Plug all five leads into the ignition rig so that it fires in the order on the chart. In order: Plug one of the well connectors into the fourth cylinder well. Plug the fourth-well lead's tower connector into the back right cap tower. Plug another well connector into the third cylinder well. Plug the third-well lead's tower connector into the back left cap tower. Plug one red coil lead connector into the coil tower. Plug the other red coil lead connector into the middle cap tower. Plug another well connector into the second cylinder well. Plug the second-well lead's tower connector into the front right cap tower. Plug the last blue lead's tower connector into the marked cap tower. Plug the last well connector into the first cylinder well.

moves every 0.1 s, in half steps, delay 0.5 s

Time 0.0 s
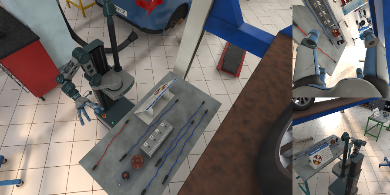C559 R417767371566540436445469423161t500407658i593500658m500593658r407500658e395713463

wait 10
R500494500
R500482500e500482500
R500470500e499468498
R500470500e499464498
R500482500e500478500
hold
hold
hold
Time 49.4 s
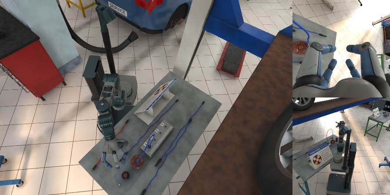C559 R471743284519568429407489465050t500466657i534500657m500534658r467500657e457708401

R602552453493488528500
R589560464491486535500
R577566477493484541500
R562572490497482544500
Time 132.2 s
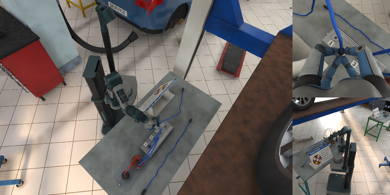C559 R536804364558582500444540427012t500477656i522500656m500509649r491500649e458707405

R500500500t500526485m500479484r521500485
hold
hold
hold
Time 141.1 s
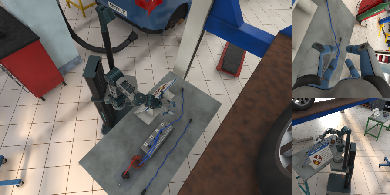C559 R562771389568572516549473417045t500468658i531500658m500532657r468500657e460706411

R549494553466450487500
R547496555467450486500
R546498558470450487500
R545500560470450487500e546510492
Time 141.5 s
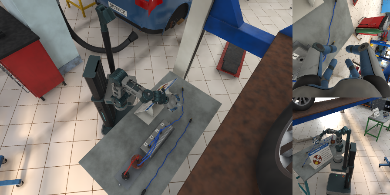C559 R574768399568570521569449449045t500468658i532500658m500532657r468500657e467707409

R543500561472450487500
R539502562474448486500
R540504564474448486500
R540504564476448485500
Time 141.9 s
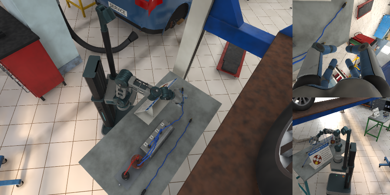C559 R584767410565570528575434491045t500468658i531500658m500532657r468500657e476707408

R536506566479448484500
R533510569482446485500
R532514571482446485500
R530516572486446484500
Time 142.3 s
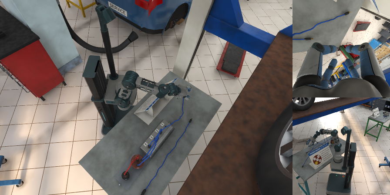C559 R593767423559571537564430533045t500468658i532500658m500532657r468500657e487709407

R526520572488446483500
R524526572489446483500
R524532574493448479500
R522542573495448480500
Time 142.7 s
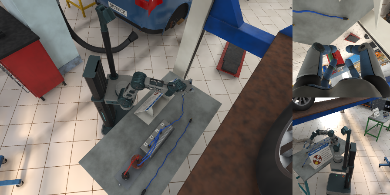C559 R601768438550572547537433564045t500468658i531500658m500532657r468500657e500712408

R517554570497450480500
R515570565500454481500
R511592555501464485500e555558512
R509612543502472487500
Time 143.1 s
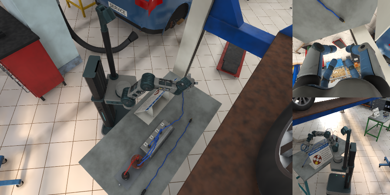C559 R606773453538573557499438579045t500468658i531500658m500532657r468500657e516718410

R506626534500480489500
R506626528501484491500
R504612522502488493500
R503590514501492496500
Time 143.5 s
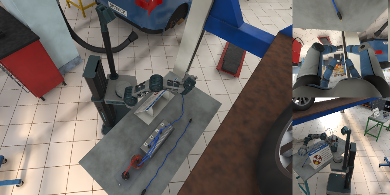C559 R610784469525570567462443573045t500468658i531500658m500532657r468500657e530726414

R500566506499496498500
R501548502
R502528499
hold
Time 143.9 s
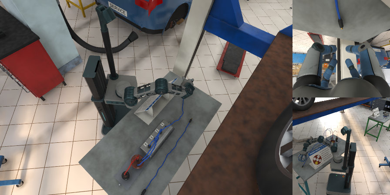C559 R611809477518567572445446564045t500468658i531500658m500532657r468500657e540740416

hold
hold
R497508499
R497520499
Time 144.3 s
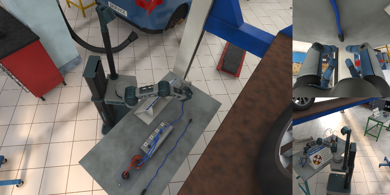C559 R612824479516567573441447561045t500468658i531500658m500532657r468500657e545748417

R497528499
R499532498
R500530500e502522499
R500522500
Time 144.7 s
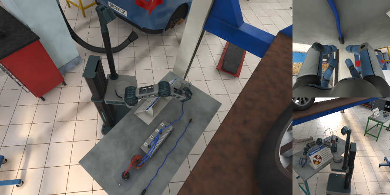C559 R612826479516567572441447562045t500468658i531500658m500532657r468500657e546749417

R500512500
hold
hold
Ri502500500
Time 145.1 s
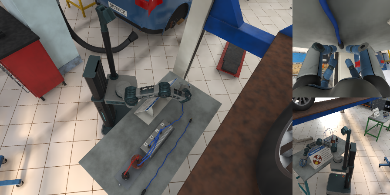C559 R611831479516567573441447562045t500468658i531500658m500532657r468500657e547751417

Rt500505500i495500500m500495500r505500500
R498506501t500511500i489500500m500489500r512500500
R498506501500498500500t500511500m500489500
R500504500t500501500i496500500m500494500r505500500
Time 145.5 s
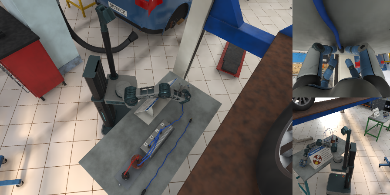C559 R611834479516567573441448562043t500470657i530500657m500532657r468500657e547754417

R500504500t500508495i487500493m500487493r512500493
R500506500t500518489i472500482m500474483r526500483
R500506500t500525484i463500473m500467475r534500475
Rm500477482r524500482
Rt500522486m500480484r521500484
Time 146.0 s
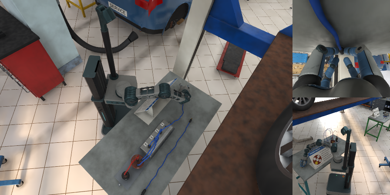C559 R611834479516567573441448561025t500478658i523500658m500522657r478500657e547754417

Rt500521487
Rt500521488m500480485
hold
hold
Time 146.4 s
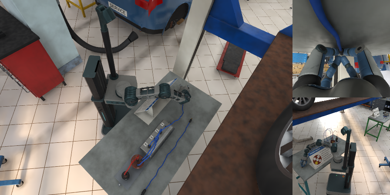C559 R611835479516567573441448561009t500481655i520500656m500509649r491500650e547755417

R493492492
R486480484
R483466476500506500500
R487458471499512503500
R495450463500522506500
R503442456500530511500
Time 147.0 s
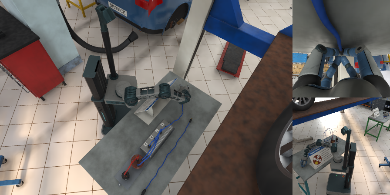C559 R611835479516567573441448561009t500481654i520500656m500509649r491500650e547755417

R508436450500536513500
R508432450502540512500
R507432449504542511500
R505430449506542511500
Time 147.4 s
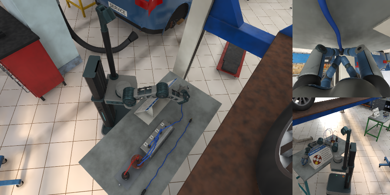C559 R608828473520567571446447565009t500481654i520500656m500509649r491500650e542748414

R505432449508544512500
R505432447510544511500
R501432449512544509500
R501432449513544508500t500520489i464500473
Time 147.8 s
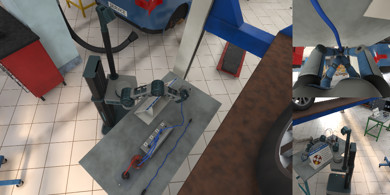C559 R610814463533569565470443576009t500481654i520500656m500509649r491500650e532737411

R497436450518542508500
R494440447520542508500
R489444445522544507500e440478492
R483446447522542507500
